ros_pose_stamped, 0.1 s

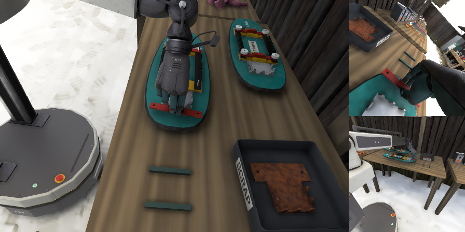R 712 -224 927, -1 0 -100, 1 -100 0, 10, tips 16 35 122, 23 61 122, 6 60 123, -8 28 65, -16 31 56. Base. Camera 705 -640 1338, 1 68 -73, 99 10 10
pose: {position: {x: 0.7121, y: -0.2237, z: 0.9272}, orientation: {x: -1.000, y: -0.003, z: 0.003, w: 0.000}}
gripper: {position: 0.0101}
thumb: {thumb_x: 0.0157, thumb_y: 0.0354, thumb_z: 0.1216}
index: {index_x: 0.0233, index_y: 0.0614, index_z: 0.1222}
middle: {middle_x: 0.0060, middle_y: 0.0596, middle_z: 0.1226}
ring: {ring_x: -0.0083, ring_y: 0.0282, ring_z: 0.0654}
little: {little_x: -0.0163, little_y: 0.0306, little_z: 0.0561}
base: {forward: 0.0000, left: 0.0000, turn_left: 0.000}

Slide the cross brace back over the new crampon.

pose: {position: {x: 0.7120, y: -0.1997, z: 0.9471}, orientation: {x: -1.000, y: -0.012, z: 0.003, w: -0.004}}
gripper: {position: 0.0000}
thumb: {thumb_x: 0.0159, thumb_y: 0.0440, thumb_z: 0.1189}
index: {index_x: 0.0228, index_y: 0.0582, index_z: 0.1214}
middle: {middle_x: 0.0063, middle_y: 0.0535, middle_z: 0.1198}
ring: {ring_x: -0.0084, ring_y: 0.0283, ring_z: 0.0637}
little: {little_x: -0.0159, little_y: 0.0306, little_z: 0.0569}
base: {forward: 0.0001, left: 0.0000, turn_left: 0.000}
